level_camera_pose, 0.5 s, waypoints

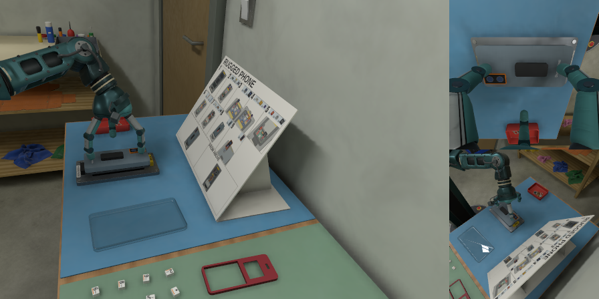R -253 440 749, 0 100 0, -99 0 14, 125, tips 0 -71 153, 61 35 153, -61 36 153. Base. Camera 498, 5 49 87, 100 -9 0
R437610437500600500401500514125t500500500i500500500m500500500 B500500500

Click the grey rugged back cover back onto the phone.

R437613437500600500401500514125
